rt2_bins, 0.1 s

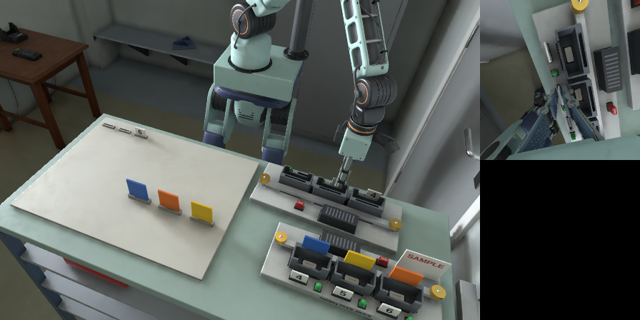R 370 372 933, 1 0 -100, 100 -9 1, 13. Base. Camera 1070 284 1616, -69 -20 -70, -32 95 5

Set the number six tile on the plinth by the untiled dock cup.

0 128 128 129 128 128 128 231 128 128 128
